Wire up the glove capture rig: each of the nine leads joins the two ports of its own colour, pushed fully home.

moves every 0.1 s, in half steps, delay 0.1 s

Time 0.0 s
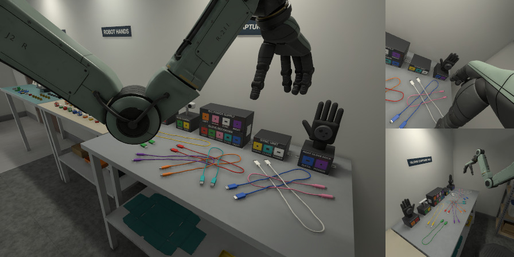C524 R551527373500600500585500552115t519487648i527625649m505626650r484626645e471533342

hold
Rm500498500
Ri497500500m500477498r500488501
Ri495500500m501448482r500451492
Ri493500499m502435455r502430465
Rm502452449r503439437
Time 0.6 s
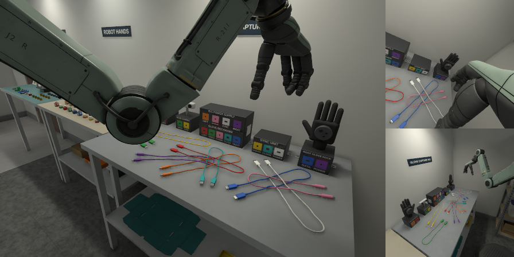C524 R551527373500600500585500552099t519487648i524624649m506587641r483593643e471533342

Rm502479463r504471444
Rm501495485
Rm501498492r500500491
Ri499500500m500500494
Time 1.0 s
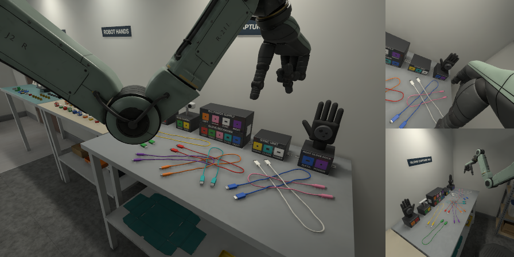C524 R551527373500600500585500552081t520487647i520621650m508553595r487549581e471533342

R494502508t500503501i500497500
R487506521497502500500t500507501i500494500
R472514543493502498500t500510501i500491500
R457520565490504495500t500511501i500491500
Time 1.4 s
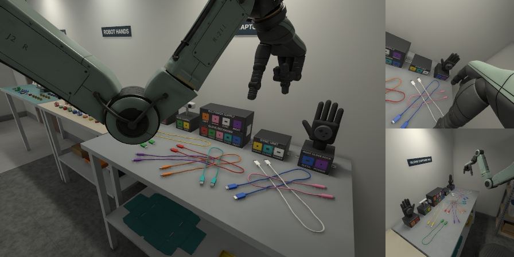C524 R549528376500600499586501551073t520492649i520615650m508553589r487548580e470533344

R438526583489506494500t500510500i500490500
R424528594486506494500t500511500i500489498
R414528595486506491500t500510500i500489492
R404524591488506490500t500508497i501490486
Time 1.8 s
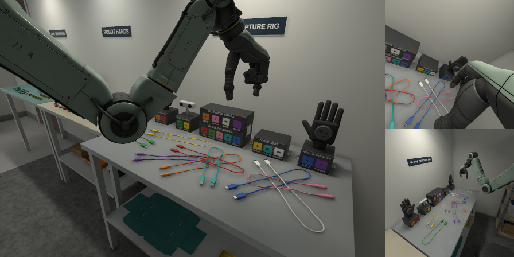C524 R535534395505599489588501548053t520505649i520602649m508553589r487548580e459539355

R397520581489506488500t500509491i502491483
R393516571489508486500t501510485i502491488
R391510559491508484500t502510482i502491494
R388504551493506484500t502509488i501496499
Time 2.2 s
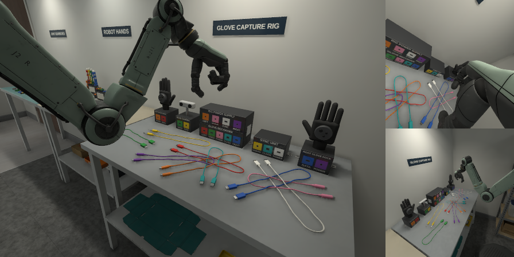C524 R512538411515597481590495542033t521518638i522588631m508553589r487548580e441547366

R387502538495506483500t501505494i501497500
R389498525496506482500t500503499i500498500
R392492517499506482500
R394488507502506482500t500502500
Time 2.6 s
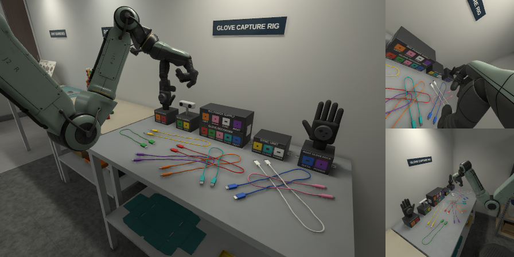C524 R488537419528593477591482538024t522525629i523584631m508553589r487548580e422553368

R395486497503506480500t500504500
R398482489505504479500t500503499i500497499r500500499
R403478479506504480500t500501500i500499500
R406476471509504480500t500501499i500499499
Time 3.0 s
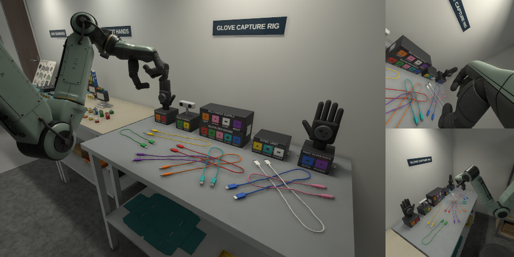C524 R465533418542588480588466534020t522529629i523582630m508553589r487548580e406558363

R410476467510504479500t500501500i500501500
R418474462510504482500
R437478469509504486500
R460486478505504490500
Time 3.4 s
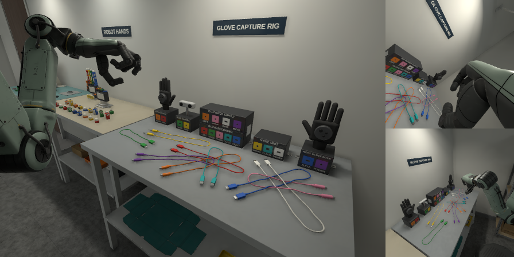C524 R447527410555582486582450528019t522530629i523582630m508553589r487548579e396561353

R482494490502502496500
R497498497
hold
hold
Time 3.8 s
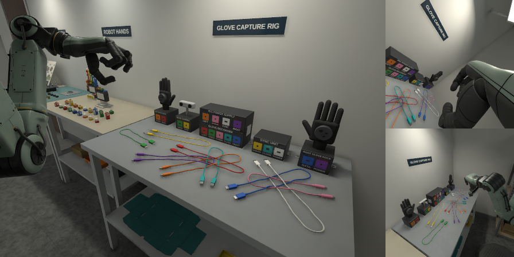C524 R443525408558580487580446526019t522530629i523582630m508553589r487548579e395562350

E499500
E486493
E461480
E435467
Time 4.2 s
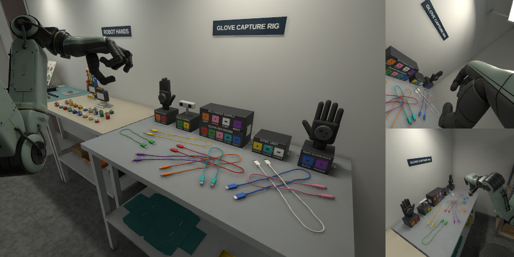C524 R443525408558580487580447526019t522530629i523582630m508553589r487548579e395561350

E423461
E433467
hold
hold
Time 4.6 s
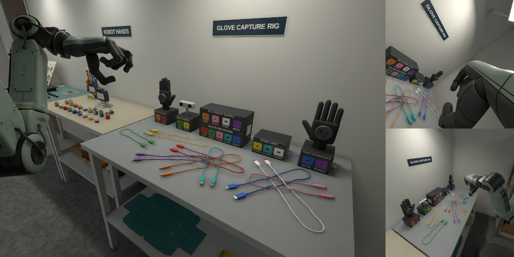C524 R443525408558580487580447527019t522530629i523582630m508553589r487548579e395561351

hold
hold
hold
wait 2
B497500500
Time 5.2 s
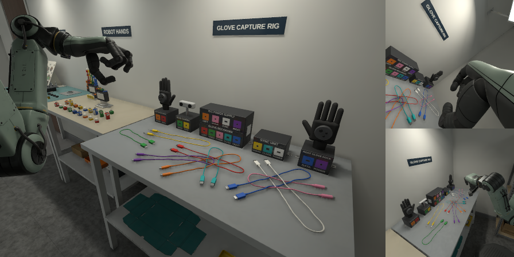C524 R443525408558580487580447527019t522530629i523582630m508553589r487548579e395561351

B488500500
B477500500
B473500500
B480500500
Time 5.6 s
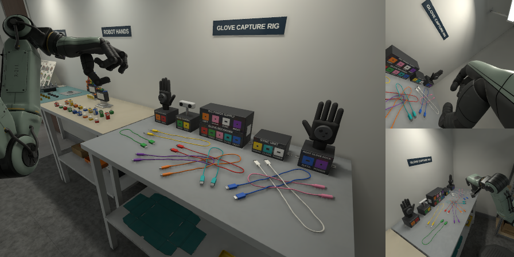C524 R438526405558581487580447527019t522530629i523582630m508553589r487548579e390561348

B492500502
B500500509
B501500522
R499502502 B500500535
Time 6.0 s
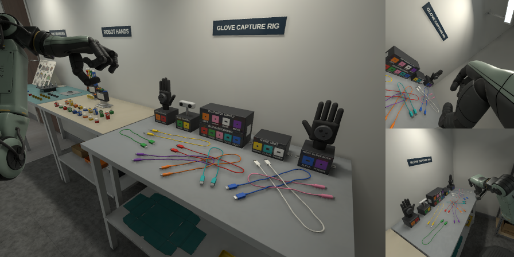C524 R433526404558581488580447528019t522530629i523582630m508553589r487548579e385562345

B500500545
B500500552
B500500556
B500500558
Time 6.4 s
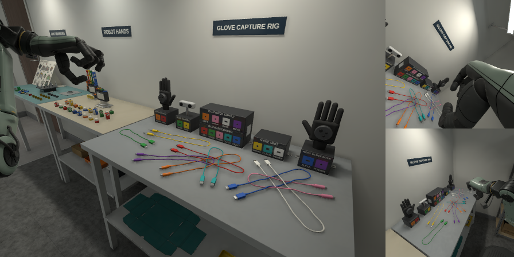C524 R418525411559580496575446539019t522530629i523582630m508553589r487548579e381561347

B500500556
B500500551
B500500543
B500500534
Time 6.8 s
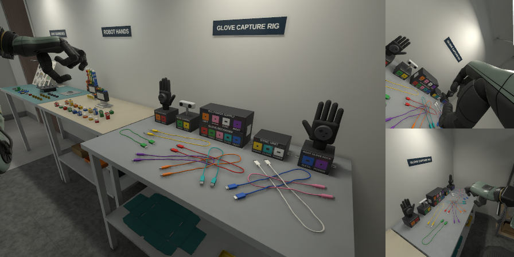C524 R402525418559580506567446551019t522530629i523582630m508553589r487548579e375561348

B500500522
R503500500 B500500510
hold
hold
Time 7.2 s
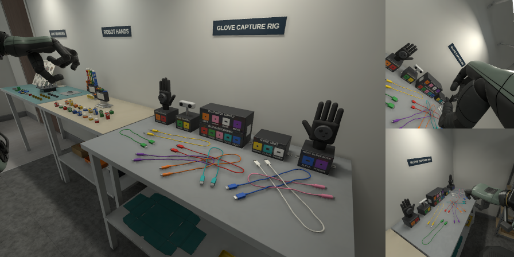C524 R396526419559580509564447555019t522530629i523582630m508553589r487548579e373562348

hold
hold
B506500500
B518500501
B531500502
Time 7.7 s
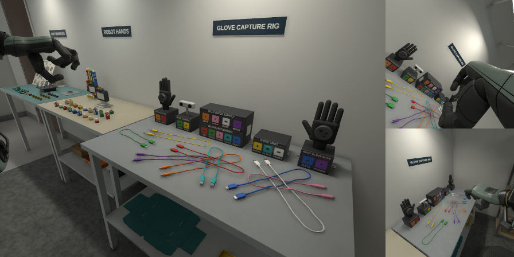C524 R396525420559580510564446555019t522530629i523582630m508553589r487548579e373562348

B542500502
B549500502
B551500502
B550500501
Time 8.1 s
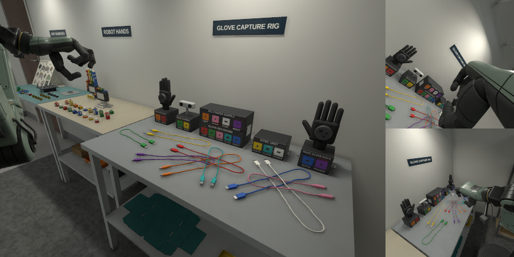C524 R406526434559580510564447555019t522530629i523582630m508553589r487548579e383562362

B544500501
B535500501
B524500501
B511500501
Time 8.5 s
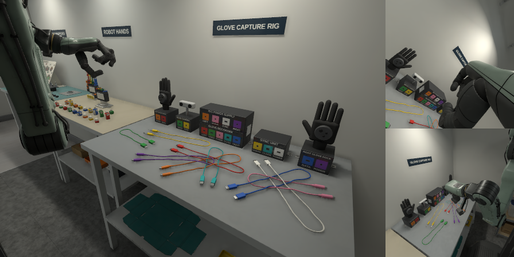C524 R418526450558581510564447555019t522530629i523582630m508553589r487548579e395561378

hold
hold
hold
hold
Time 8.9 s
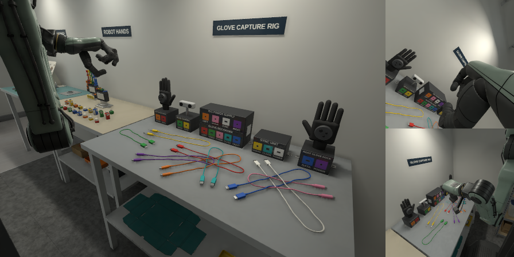C524 R418525452559580510564447555019t522530629i523582630m508553589r487548579e396561380

hold
hold
hold
hold
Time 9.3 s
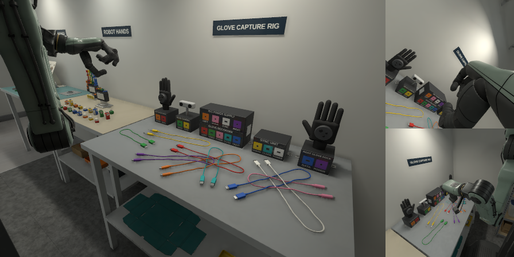C524 R419526452558580510564447555019t522530629i523582630m508553589r487548579e396562380

hold
hold
R500506500
R499516499e500516500
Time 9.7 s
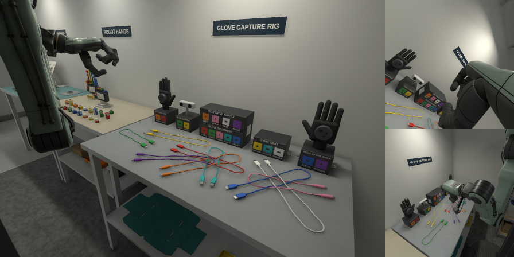C524 R419526452558580510564447555019t522530629i523582630m508553589r487548579e396562380

R500528500e498532504
R501538501e498540504
R501546501e502542496
R500552500e506544489
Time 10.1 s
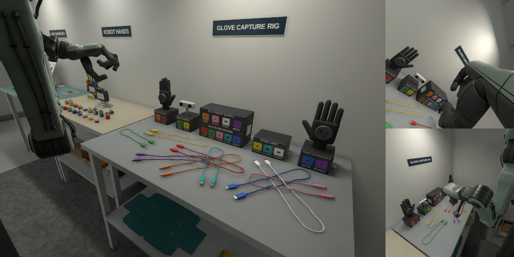C524 R419532452558580510564447555019t522530629i523582630m508553589r487548579e396567380

R499546499e503542495
R499540499e500540500
R500540500e500540500
R501538501e499540501
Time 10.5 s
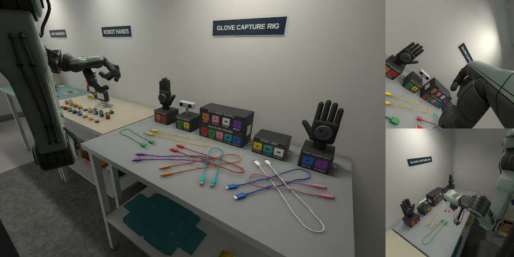C524 R419542452559580510564447555019t522530629i523582630m508553589r487548579e397577379

R500538500e500540503
R500538500e499540501
R500538500e500540500
R500538500e500540500
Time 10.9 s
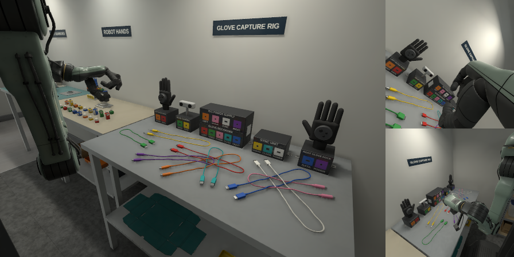C524 R419551452559580510564447555019t522530629i523582630m508553589r487548579e397586379

R500540500e500540500
R500540500e500540500
R500538500e499540501
R500538500e499540501
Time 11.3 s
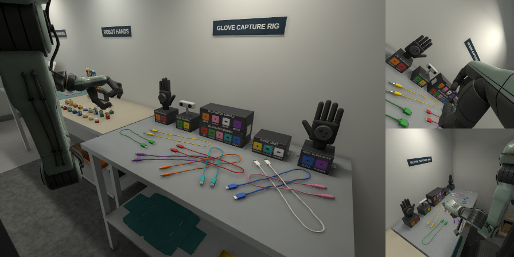C524 R419560452559580510564447555019t522530629i523582630m508553589r487548579e397594379

R500534500e497540505
R500524500e494534511
R500512500e495518507
hold
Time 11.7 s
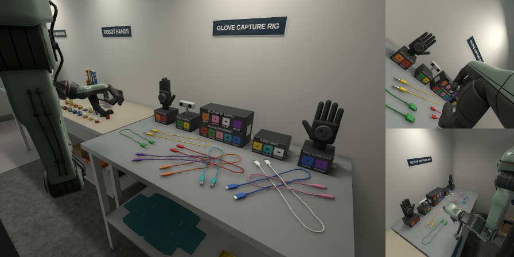C524 R419567452559580510564447555019t522530629i523582630m508553589r487548579e396603380

hold
R514506495497502505500
R532512493494504511500
R554520492493508519500
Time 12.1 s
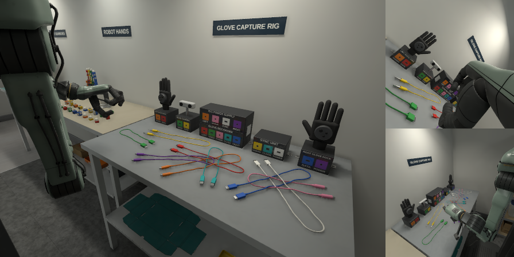C524 R420568452557581509565448555019t522530629i523582630m508553589r487548579e396603380

R571526490494510524500
R577530490497510524500
R575534494499510523500
R575536497497510521500
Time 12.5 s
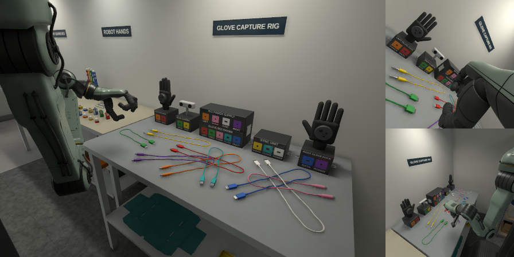C524 R433574449543590502576462553019t522530629i523582630m508553589r487548579e402603382

R574534495500508521500
R568532492505508520500
R569530490506508522500
R567528488507508520500
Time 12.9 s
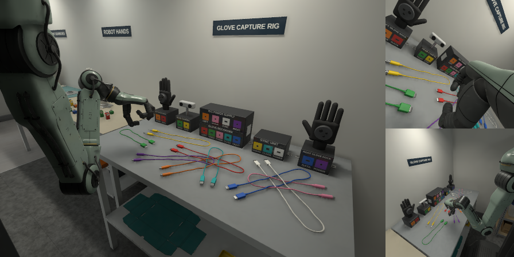C524 R449582448527596500585476547019t522530629i523582630m508553589r487548579e408604381

R565524485510508520500
R561520481512508519500
R561516478513510521500
R563516481515508519500
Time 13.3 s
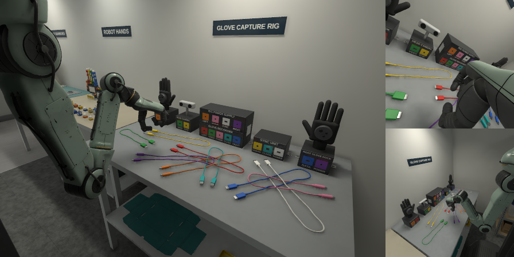C524 R462587445511599505590488541019t522530629i523582630m508553589r487548579e414604379

R566516484515506516500
R566516484515506514500
R567518485518506514500
R573524486519504512500
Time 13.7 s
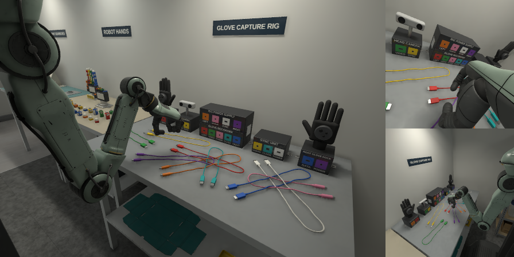C524 R476591442497599515593497536019t522530629i523582630m508553589r487548579e419604376

R574526484519504512500
R559522488518502508500
R539516492513502502500
R517508498507502499500
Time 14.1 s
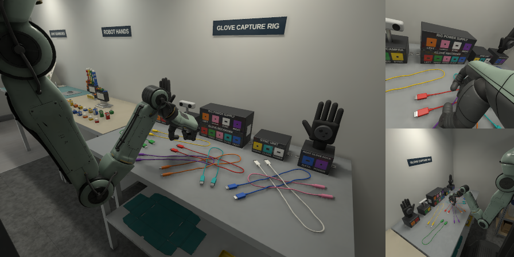C524 R491596439488595529594502533019t522530629i523582630m508553589r487548579e423604372

hold
R500500500
hold
R501500499
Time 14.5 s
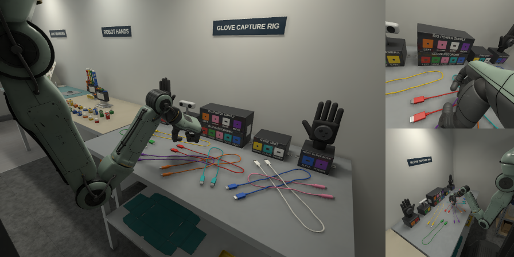C524 R493597439488594533594500533019t522530629i523582630m508553589r487548579e422604371

R514498495
R533498492
R559496485499504499500
R581492476500506500500
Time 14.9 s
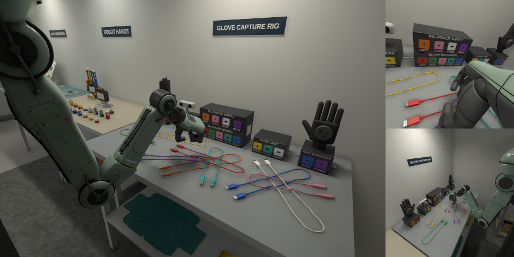C524 R498596438489594532595500532019t522530629i523582630m508553589r487548579e424604372

R602490470500508500500
R617492465500508497500
R622496465500508497500
R624498464500510497500
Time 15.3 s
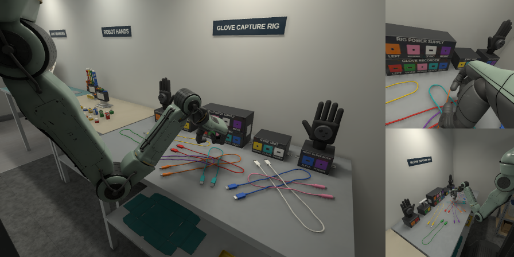C524 R521595431491594533596500527019t522530629i523582630m508553589r487548579e438600375

R624500464500510497500
R622502465500508497500
R622508465500510497500
R619516465500510497500
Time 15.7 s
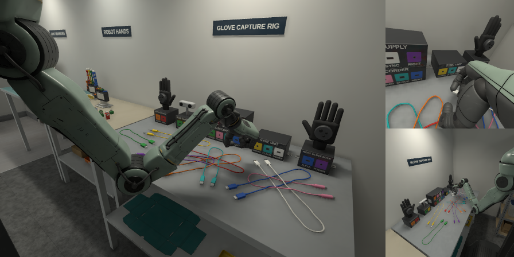C524 R549595423493594534598500521019t522530629i523582630m508553589r487548579e455593375

R612528466499508496500
R602536470499508496500
R585540478500508497500
R563540484500506497500
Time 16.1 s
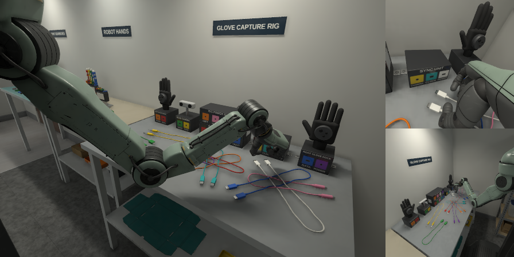C524 R573601416495594534599500516019t522530629i523582630m508553589r487548579e468585373

R534532491499504496500
R513520496
R503510500
hold
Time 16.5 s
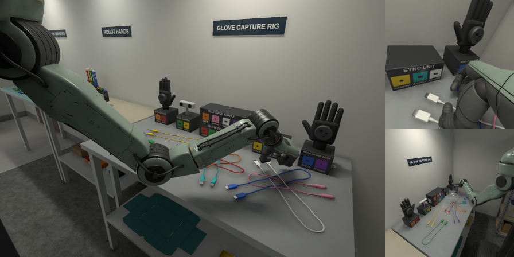C524 R580607414497594534599498514019t522530629i523582630m508553589r487548579e472582372

hold
hold
hold
R499512501500502500500t500503500i500497500
R497524503500504500500t501505499i501495499m500500499r500500499
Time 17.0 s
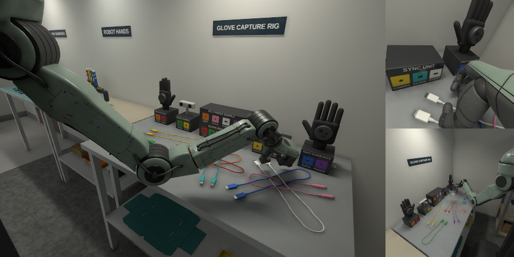C524 R580607414497594534599498514019t522530629i523582630m508553589r487548579e472582372

R497530503t500501500i500499500m500500501r500500501
R500530503500502500500t500502500i500498500m500499500r500500501
R499528501t500508497i501492497m500500498r500500498
R500522503500502500500t500499500i500500501m501500500r499500500
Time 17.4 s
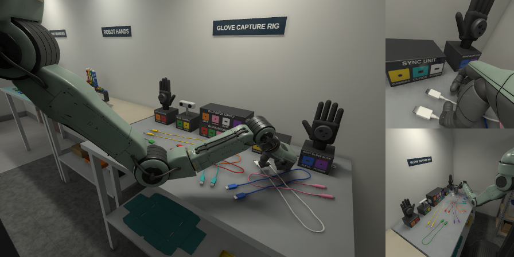C524 R580613415498594534599498512015t522532628i523580630m508553590r487548580e470584372

R498516510t500498501m500500501
R498508515i499505502r500500501
R496502520
R496502522
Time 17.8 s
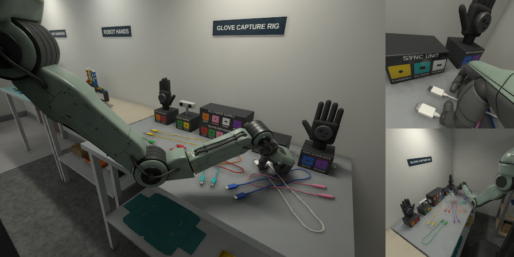C524 R580617416498594534599498511013t522533628i523579631m508552590r486548579e469585373

R497504524
R497504524
R498506518
R498508513
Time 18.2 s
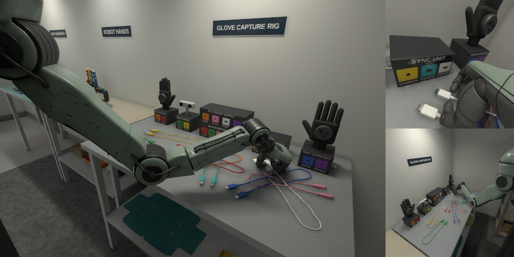C524 R579617421498594534599498511014t522533628i523580630m508552590r487548579e469584375

R498508507
hold
Rt501498502
R500508503
Rt501500501i500498500
R500506503t501504501i501495500
R498504504
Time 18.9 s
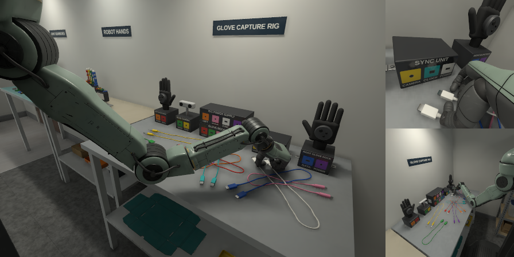C524 R579617422498594534599498511014t521533628i523580630m508552590r487548579e469584376

R500502503i501495500
Rt500502500i500495500
Rt500502500i500495500
R500504500t500502500i500495500
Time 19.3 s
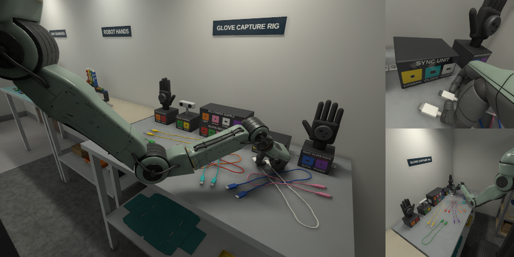C524 R579617423498594534599498511007t522537629i524574631m508552590r487548579e469584376

Rt500503500i500498500
Rt501503499i501495498m500500499r500500499
Rt501509496i502490495m500500496r500500497
Rt502513494i503486493r500500496
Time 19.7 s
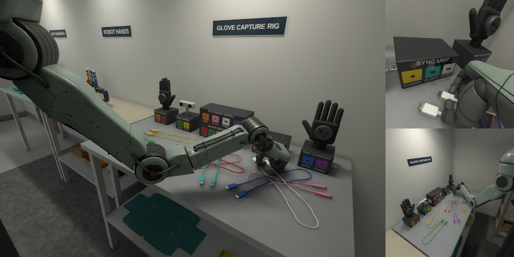C524 R579617423498594534599498511004t522538629i524571631m508552590r487548579e469584376

Rm500500496
Rm500500496r500500497
Rt501513495m500500496r500500497
Ri501487493m500500496r500500497
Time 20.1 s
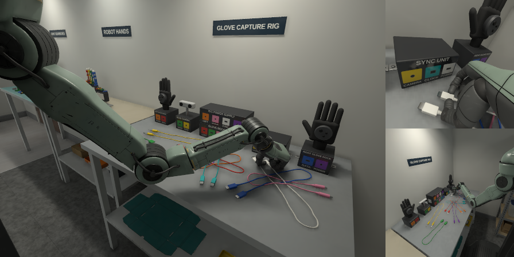C524 R579617423498594534599498511003t523539628i526569631m508552584r487548575e469584376

Rm500500496r500501497
Rt502516493i503484491m500500496r500501497
R500496497t503524487i505477485r500501497
R500488497t503526486i505476484m500501497r500501497
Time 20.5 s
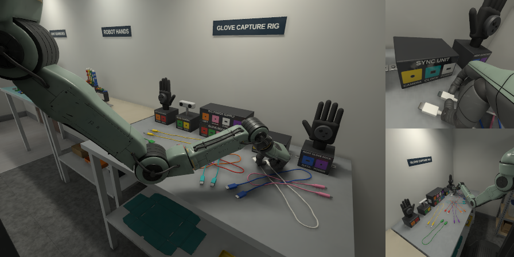C524 R579617423498594534599498511003t522539628i524569631m508552579r487549571e469584376

R502476496500508500500t503525487i505477485
R502468493500518500500t502521490i504480488m500501497r500501498
R503466492500532500500t502516492i503483490m500501497r500501497
R503466492500546500500t502515493i503484491m500501498r500501498
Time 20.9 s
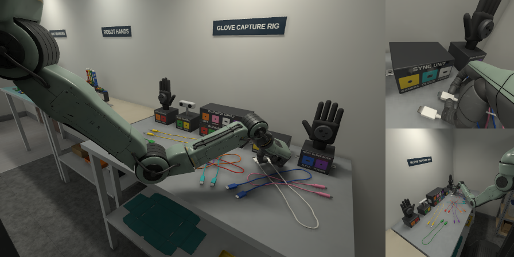C524 R579612422500594534600498504003t522540629i525570632m508553576r487550568e469584376

R503470492499560499500t503518491i504482489m500501500r500501499
R506476492499566499500t503521489i503479486
R509486498499562499500t504524487i503477484m500500501r500501501
R511494501499554499500t505526485i506475482
